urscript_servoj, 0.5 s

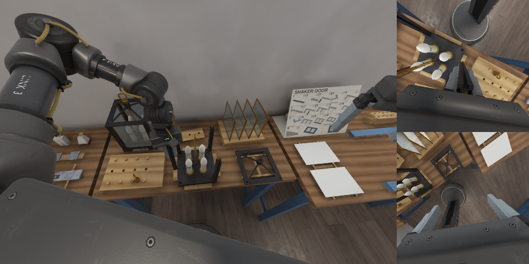R joints -33 140 53 121 -72 37 163, 428 -309 506, 0 0 -100, 0 -100 0, 110. L joints 102 32 -122 123 -57 5 -151, 392 203 236, -17 -11 -98, -54 84 0, 20. Torso joints 935. Base. Head 14 52. Camera 124 18 774, 60 15 -79, 25 -97 0
servoj([-0.5779, 2.4423, 0.9174, 2.1123, -1.2566, 0.6427, 2.8394]) # right
rq_move(0) # right
servoj([1.7819, 0.5642, -2.1302, 2.1508, -0.9975, 0.0927, -2.6275]) # left
rq_move(209) # left
set_torso([0.935])
set_base([0.000, 0.000, 0.0000])
set_head([0.2488, 0.9072])

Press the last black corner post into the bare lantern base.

servoj([-0.5781, 2.4431, 0.9181, 2.1124, -1.2561, 0.6427, 2.8407]) # right
servoj([1.6661, 0.4297, -2.1364, 2.1985, -0.9931, -0.0398, -2.6870]) # left
rq_move(232) # left
set_base([0.000, 0.000, 0.0004])
